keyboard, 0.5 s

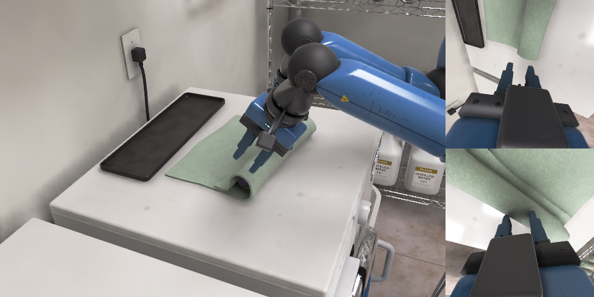R 104 495 810, -12 99 7, -20 -10 97, 38. L 26 450 671, -42 87 27, 73 50 -47, 28. Base. Camera 560, -3 54 84, 100 5 0

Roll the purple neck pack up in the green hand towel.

R> a42 r4 w28
